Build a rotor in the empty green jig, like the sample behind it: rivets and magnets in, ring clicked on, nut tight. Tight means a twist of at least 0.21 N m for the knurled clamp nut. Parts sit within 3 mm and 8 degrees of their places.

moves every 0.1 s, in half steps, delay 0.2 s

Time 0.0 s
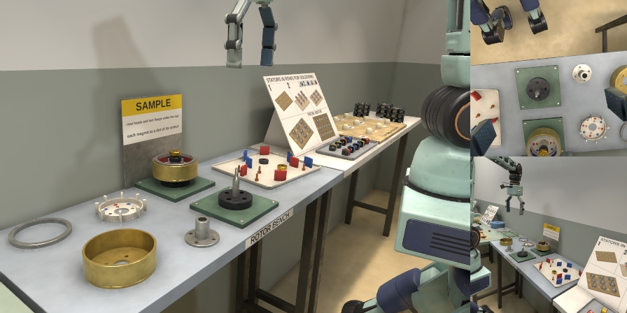C517 R509508424500600500454500411138e596436415

hold
B501502500
B503507500
B505514500
B508520500
B510525501
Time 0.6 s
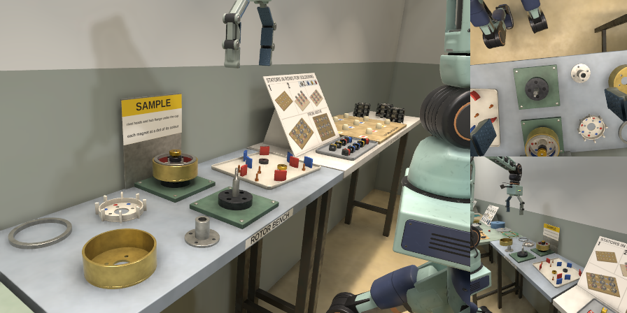C517 R508508423500600500454500411138e595436414

B511529501
B512533500
B513534500
B513534501
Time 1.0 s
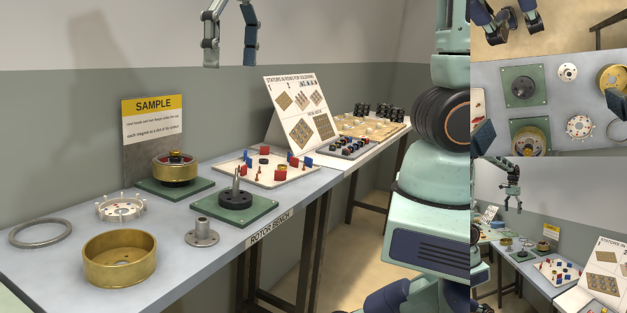C517 R498508415500600500454500411138e587436407

B512531501
B511528500
B510524500
B507519500
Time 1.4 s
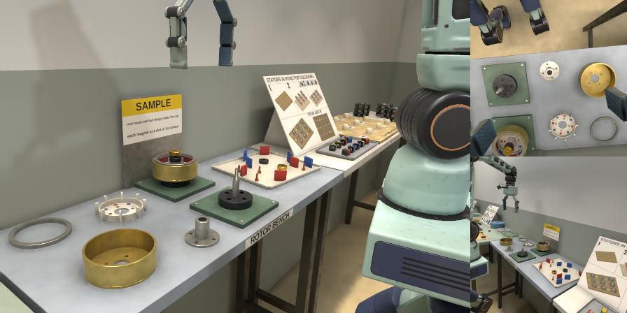C517 R487508404500600500455500411138e576436396

B504512500
B502506500
hold
hold
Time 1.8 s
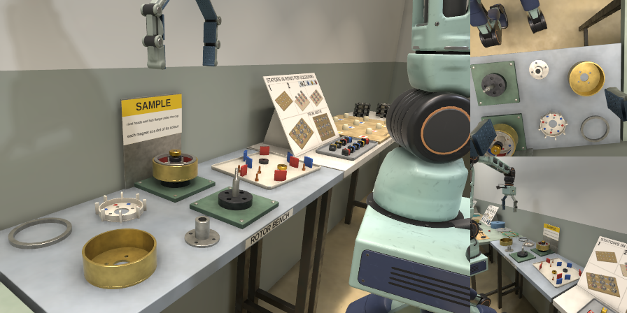C517 R481508398500600500455500411138e569436390

hold
hold
R499490503500500500460
R503482508500500500460
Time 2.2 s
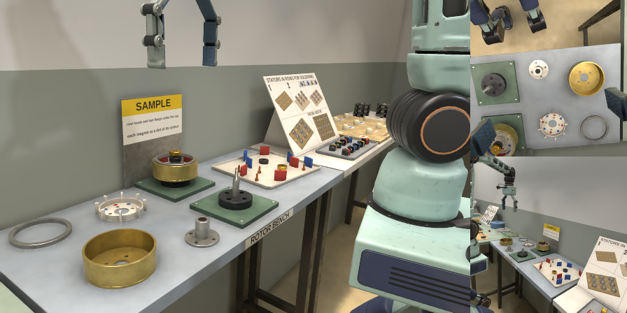C517 R481508399500600500455500411138e569436390

R507490529500500500460
R512506554500502500460
R517530577500502500460
R522548593500502500460
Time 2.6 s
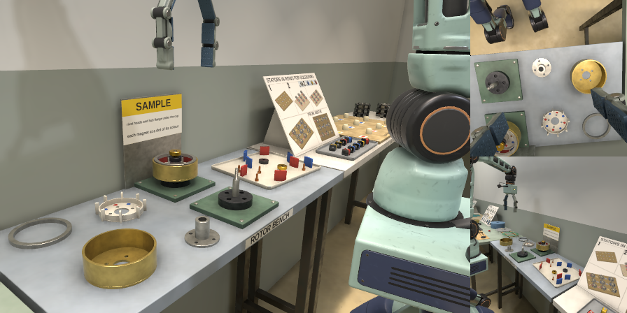C517 R482506403500600500455500411105e569436390

R523558597500504500460
R524562599500504500460
R524562599502504499464
R525562601
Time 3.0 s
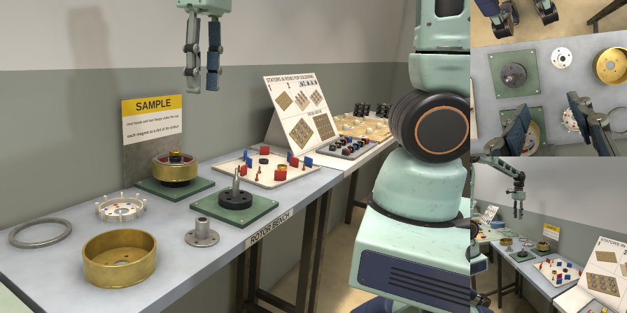C517 R487517423500600499452499412047e569436392

R524564599503504501500
R523564602
R524562599503504501500
R524562599503506501500
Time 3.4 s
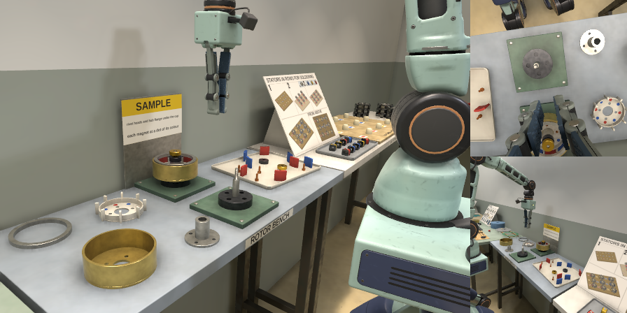C517 R493531445500600499450500413018e564437396

R523560597e460518548
R522562600500504500500
R523564602
R522564600503504501500
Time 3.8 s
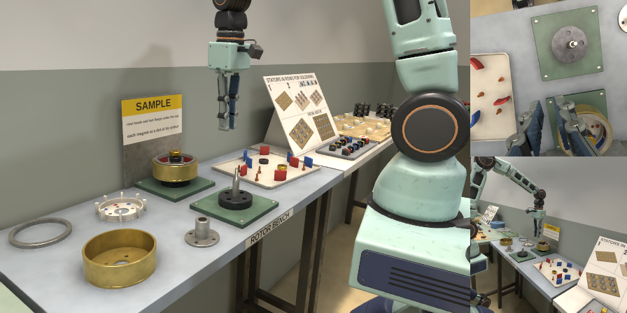C517 R499544466500600499447500415018e555440405

R523562597
R524564595503502501500
R520568585503502501500
R515566564
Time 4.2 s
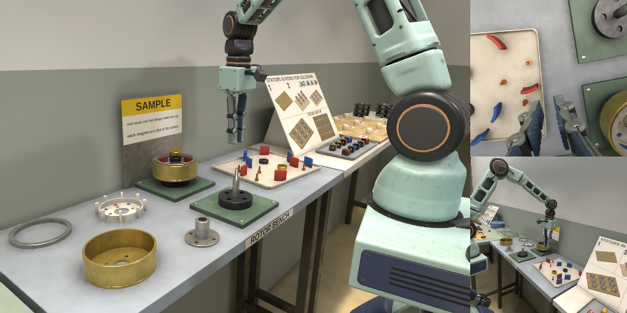C517 R505558488500600499445499416018e545447419

R509552539503502501500
R503534515
R498516501
R499506498
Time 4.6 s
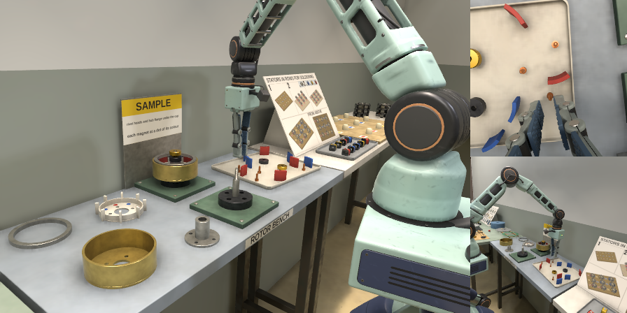C517 R508571500500600499444500417018e540456431

hold
hold
R499510498
R498522497
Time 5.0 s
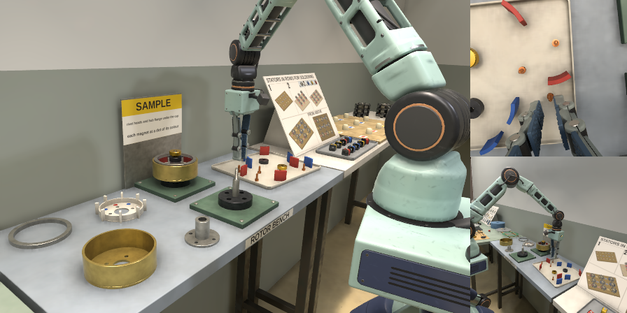C517 R508573500500600500444500417018e540456432

R498530497497500499500
R499530498
R501522502
R502514499500500500482
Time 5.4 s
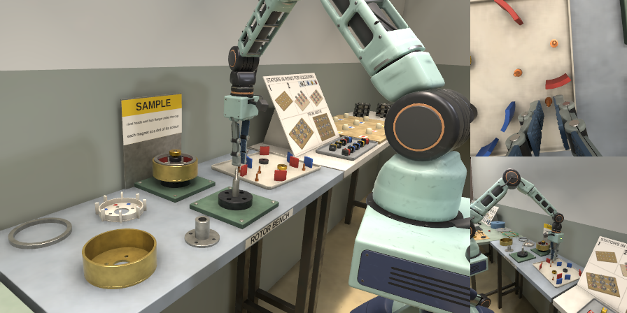C517 R508577499500600499444499417018e538458433

R500506500
hold
hold
hold
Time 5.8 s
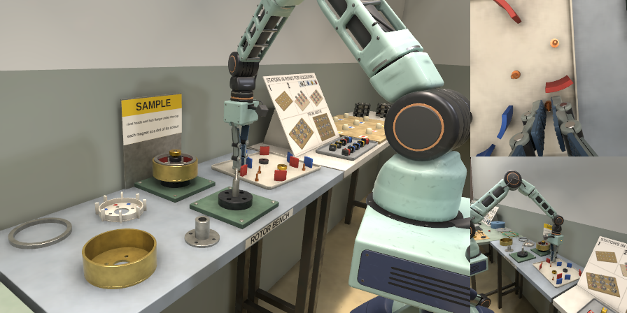C517 R508580499500600499444499417006e538460435

hold
hold
R500486500
R501468497
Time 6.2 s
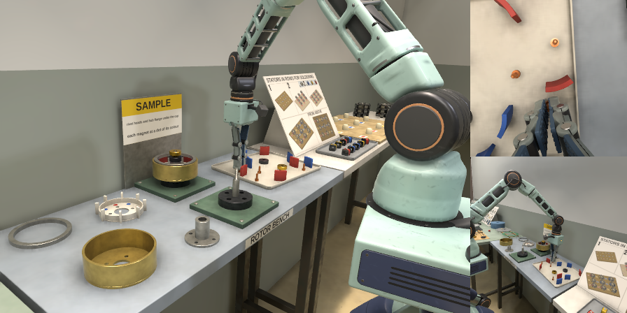C517 R508580499500600499444499417005e538460435

R497446481
R493436457
R489444421
R488462393500500500500
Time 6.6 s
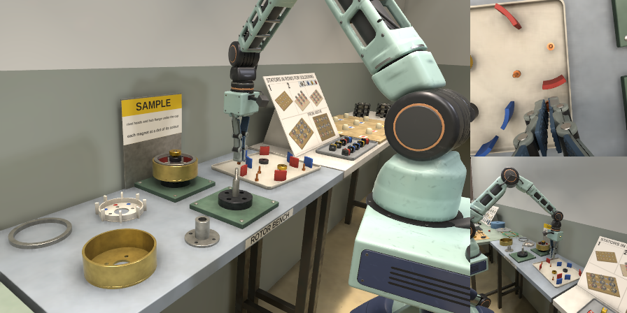C517 R507572497500600500444499417005e540456431

R484476377
R485488374
R485498374
R483504375
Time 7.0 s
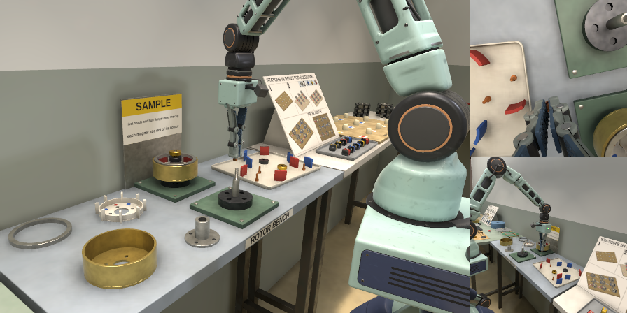C517 R504564473499600501444500417005e546446416

R487516392
R490528416
R494532451
R498530482
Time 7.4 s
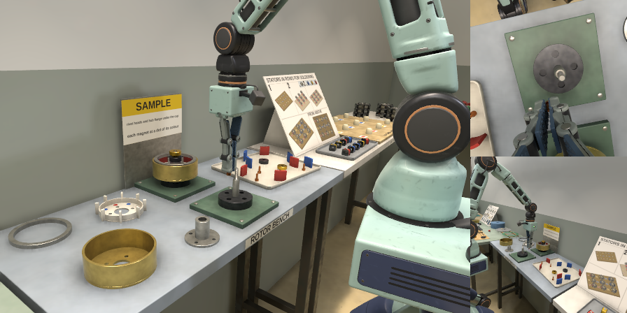C517 R500566448500600501444500417005e551441404

R499518498
R500506500
hold
hold
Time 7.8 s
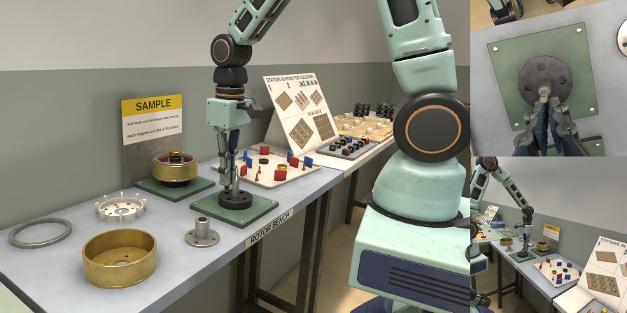C517 R499571444500600500444500417005e549442404

R502508499
R502514496499500503500
R501516497
R500512500
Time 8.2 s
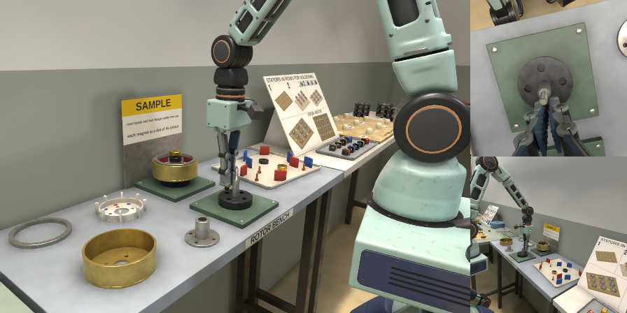C517 R500572444500600500444500417005e549442404

R500510500501500497500
R500508500
hold
hold
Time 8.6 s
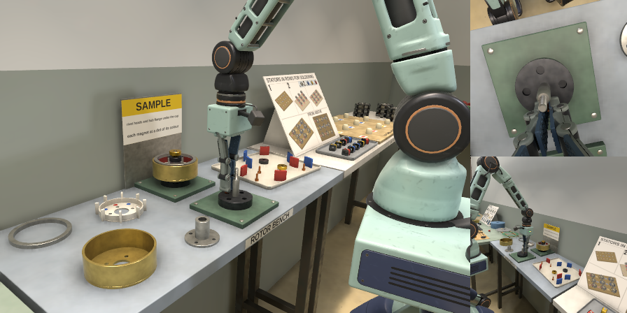C517 R500575444500600500444500417005e547442405

R500500500
hold
R500500500500500500514
R500500500500500500512
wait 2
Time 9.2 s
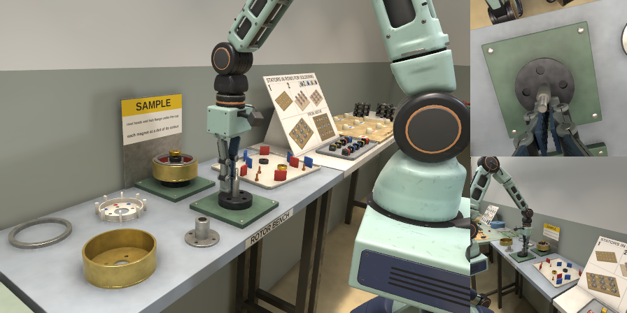C517 R500575444500600500444500417006e547442405

R500498500
R500486500
R500468500
R500442500
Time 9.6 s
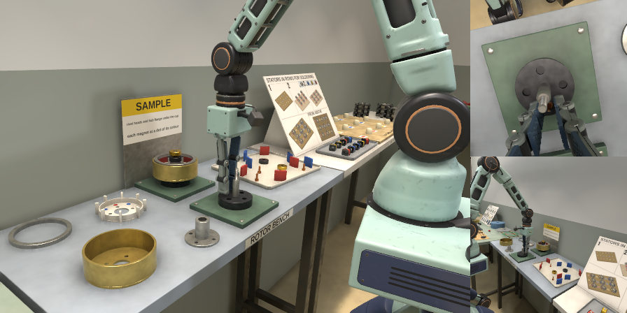C517 R500575444500600500444500417018e548442404

R500424500
R506426506
R514438517
R535458542
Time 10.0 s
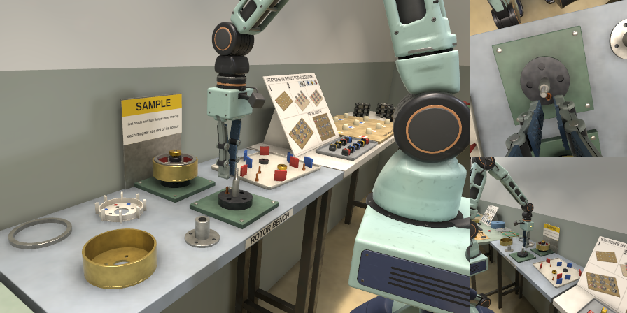C517 R500563444500600500444500417018e554439401

R555478567
R570498581
R574510588
R579518592
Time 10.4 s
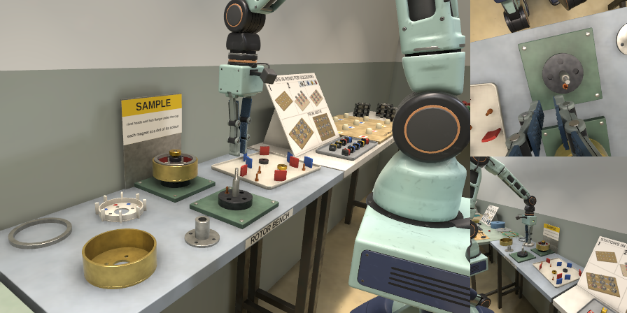C517 R507554452500600500444500417018e561438400

R578520590
R574522588
R575522589
R575522589
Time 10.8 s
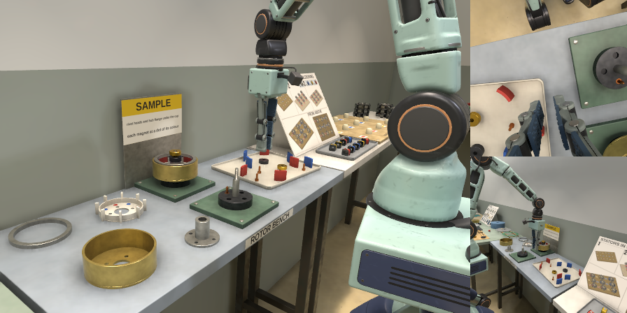C517 R524557471499600499444499417018e560439407

R577520588
R576522591
R574526588
R566534576
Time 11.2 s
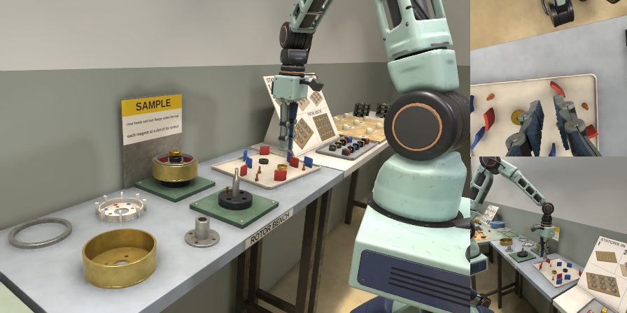C517 R541562490499600499444499417018e558443419

R555538562e492534558
R531536537
R513530516
R502516503
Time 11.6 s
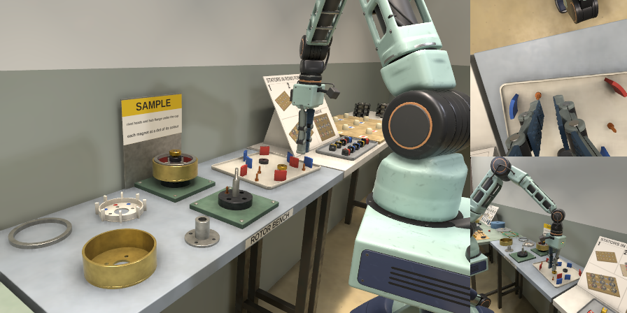C517 R556569507499600499444498417018e557450434

hold
hold
hold
R497512499
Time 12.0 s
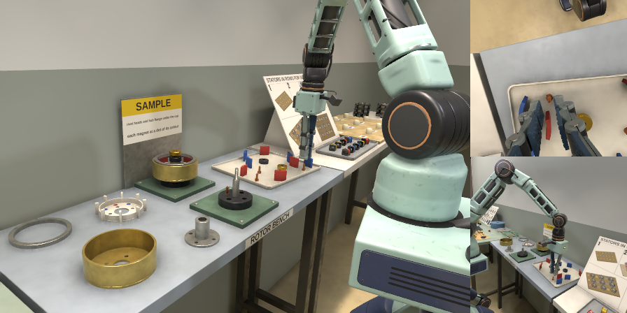C517 R558573509499600500444499417018e556452437

R497524499
R498530501
R501530502
R500522500
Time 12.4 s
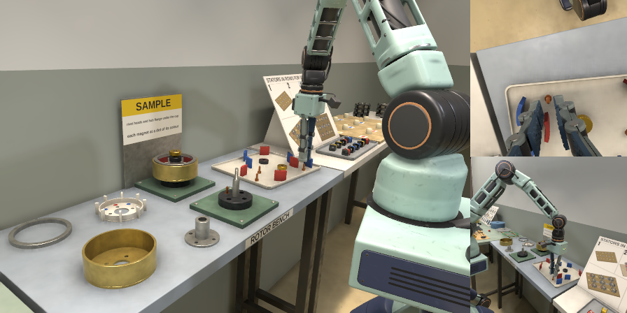C517 R558575509499600500444499417018e556453438

R500514500500500500482
R500506500
hold
hold
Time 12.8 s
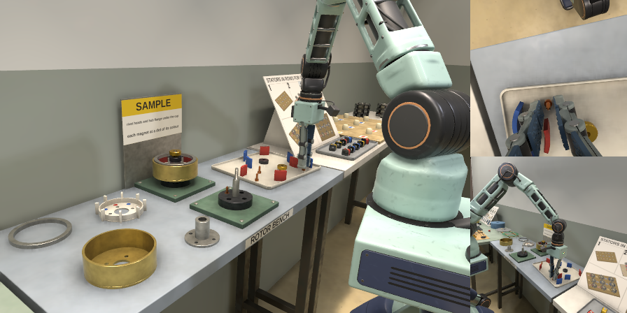C517 R558580509499600499444499417018e555455440

R500500500
hold
hold
hold
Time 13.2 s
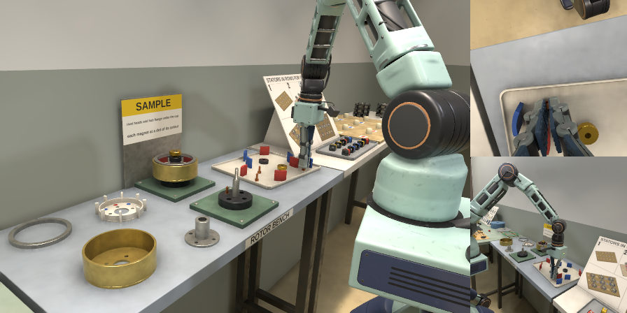C517 R558581509499600500444499417005e555455441

hold
R498488497
R492474488
R479460464
R462452439
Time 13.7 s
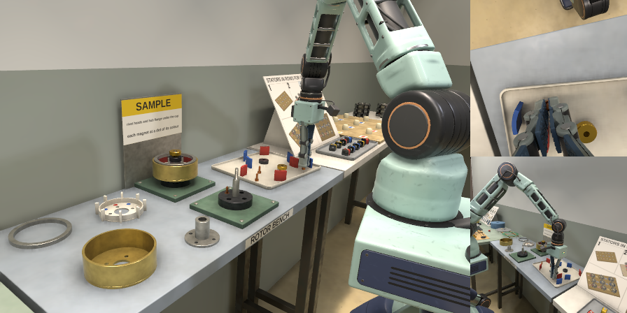C517 R557579508499600500444499417005e555455440

R450446420
R443446408
R440450405
R439452403
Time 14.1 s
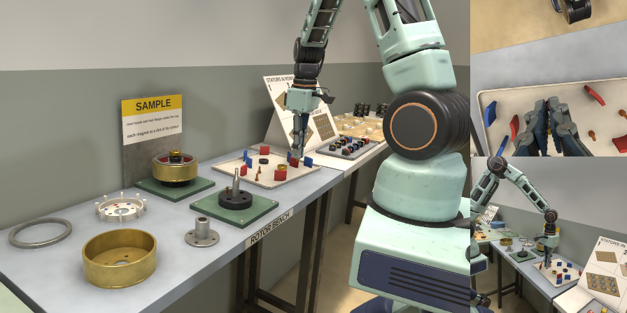C517 R548568494500600501444500417005e556447426

R438456402
R437458400
R436462398
R436470398
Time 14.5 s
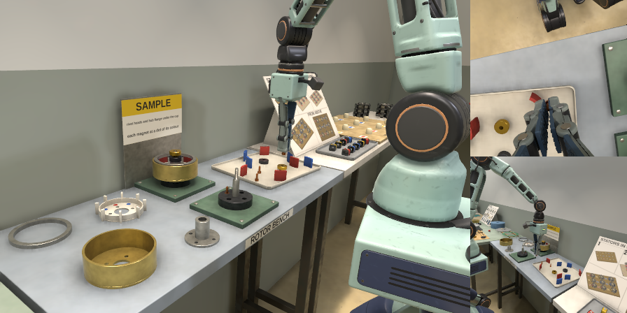C517 R534558473500600501444501417005e562439408

R434480395
R436494398
R442520407
R449546421
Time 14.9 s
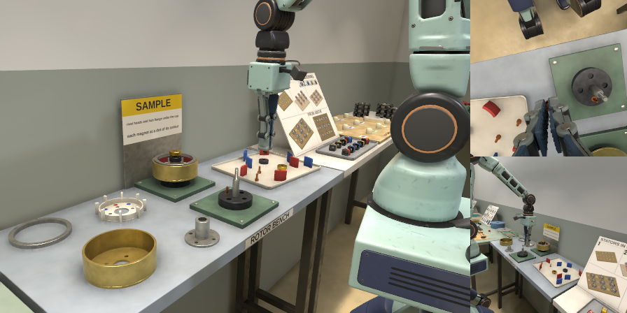C517 R520552451500600501444501417005e570436397

R465572446
R481584472
R492568491
R499544498
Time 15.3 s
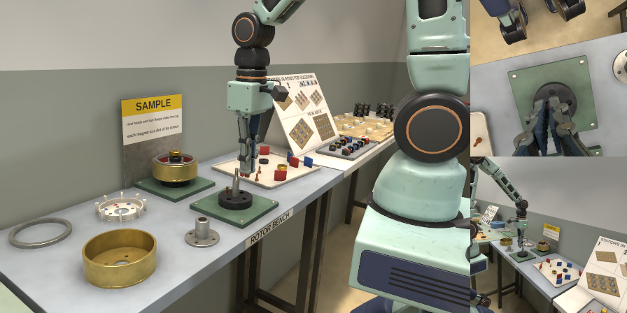C517 R510563437501600500444501417005e565437397

R503520501
hold
hold
hold
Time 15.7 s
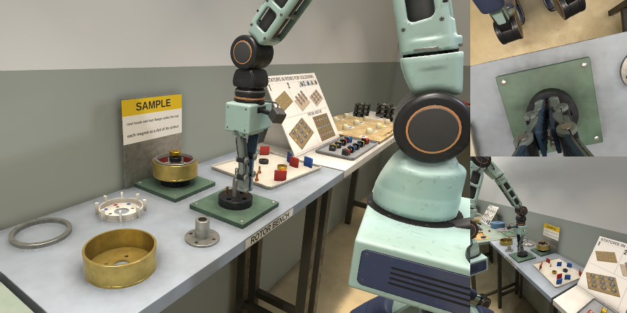C517 R510572436500600500444500417005e558438400

R497506499502500499500
R497512499
R497516499
R500514500
R500510500
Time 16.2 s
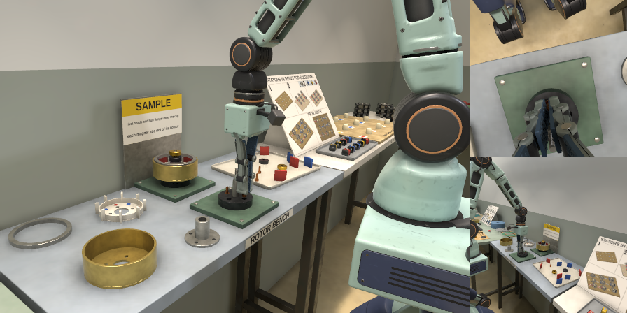C517 R509573436500600500444501417005e556439400

R500508500498500501500
hold
hold
R499500498
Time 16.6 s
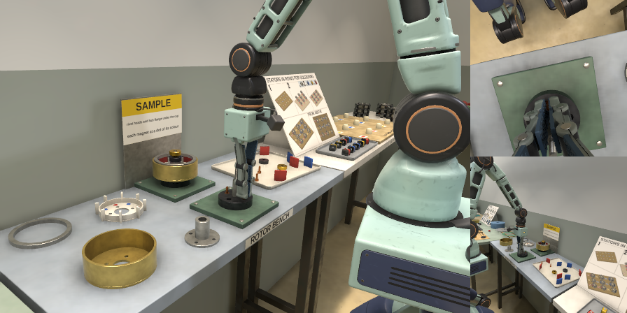C517 R509575436500600500444500417005e555439401

hold
R499500498500500500514
R499500498500500500512
R500500500
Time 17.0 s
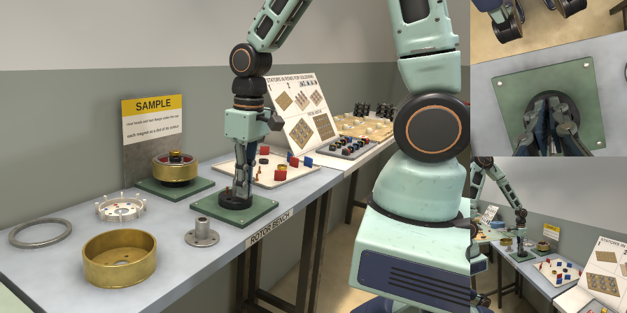C517 R509575436500600500444500417005e555439401

hold
R500498500
R500486500
R500468500
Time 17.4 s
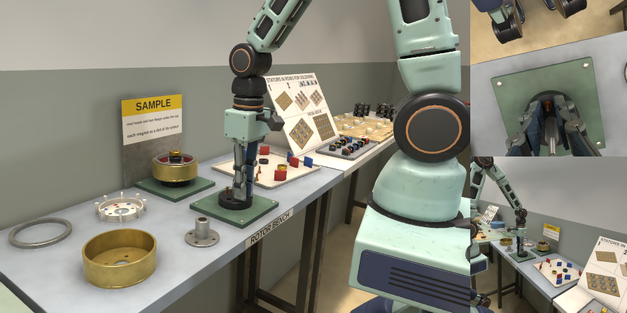C517 R509575436500600500444500417018e555439401

R500442500
R501422502
R502424511500496500500
R505440526500492500500
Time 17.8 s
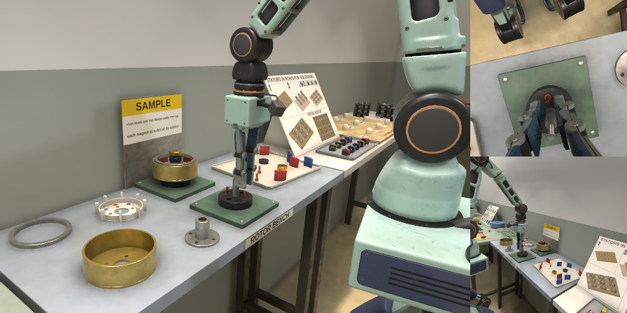C517 R509566436500600500444500417018e560438398

R511464557499486498500
R517488589499478498500
R520508611499470498500
R522520614500466500500
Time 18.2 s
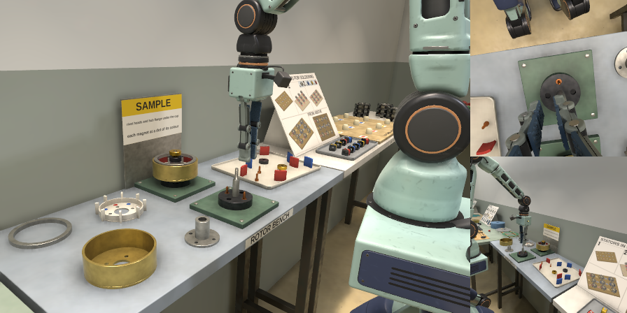C517 R512555448500600500454500411018e565437398

R523526619502462499500
R523528619503460501500
R523532619503460501500
R523534616503462501500
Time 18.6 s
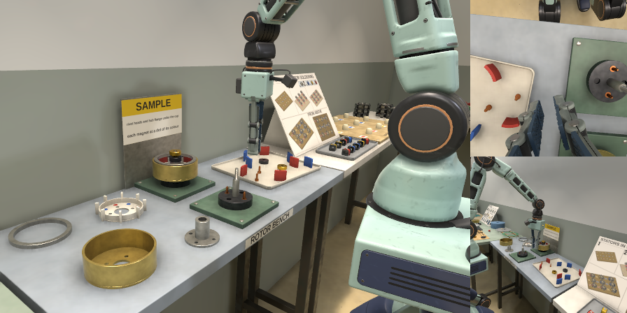C517 R517559470500600499476499403018e557440407

R520540604503468501500
R516544587503476501500
R508542552503486501500
R501532521503494501500
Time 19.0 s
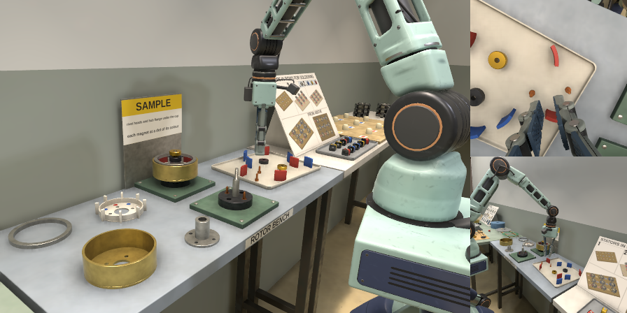C517 R522567494500600499502499400018e550448424

R499518503
hold
hold
R498498501500500500500
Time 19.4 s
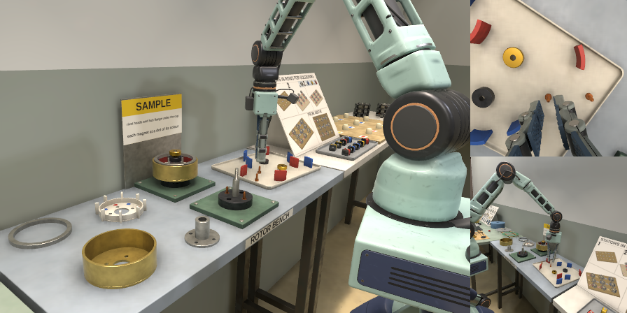C517 R523573498500600500506500400018e548452431

hold
hold
R502512499
R503522501
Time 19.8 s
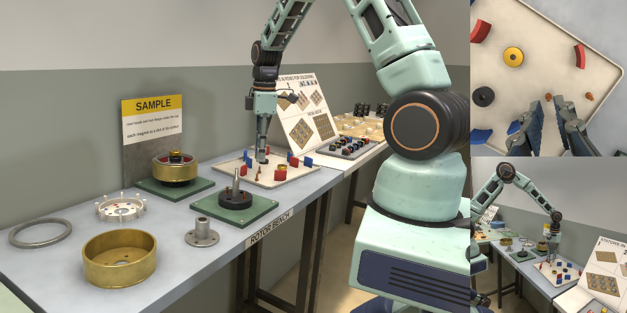C517 R523573498500600500506500400018e548452431

R501530502
R500530500
R500524500
R502514499500500500482
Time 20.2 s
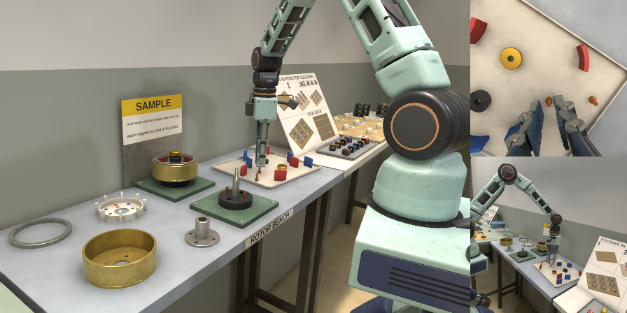C517 R523577498500600500506500400018e547453433

hold
R500504500
hold
hold
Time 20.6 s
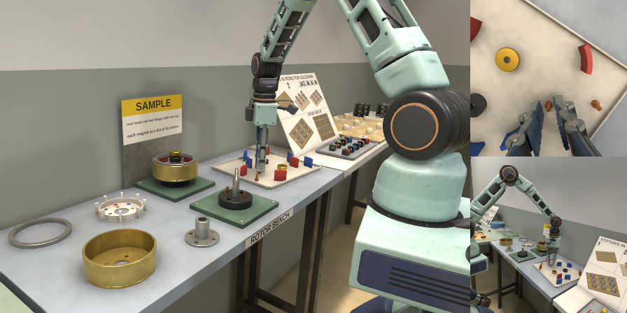C517 R523580498500600500506500400018e546455434

hold
hold
hold
hold
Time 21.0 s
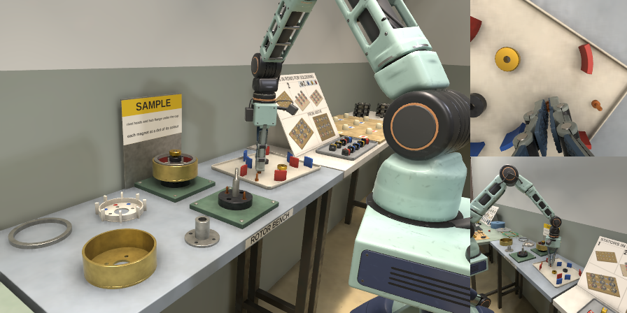C517 R523580498500600500506500400005e546455435

R498484497500498500500
R497464488500496500500
R489442464500490500500
R480428437500482500500
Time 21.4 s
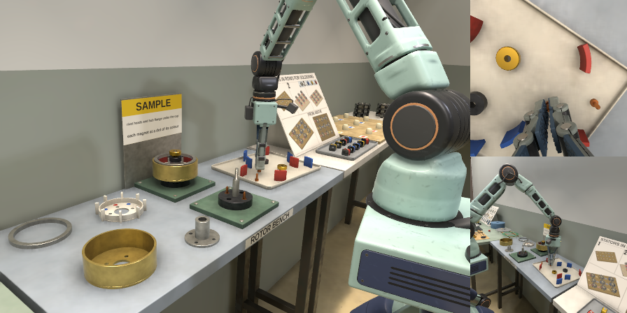C517 R523578498500600500507500400005e546454434

R472422413500474500500
R469426401499470498500
R465432396497466499500
R465436392497462499500
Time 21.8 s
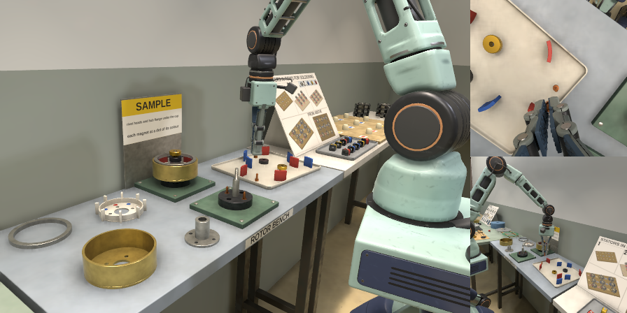C517 R518563483499600501522501403005e552445421

R464442390497462499500
R462450384497462499500
R463470385497466499500
R464492387497468499500
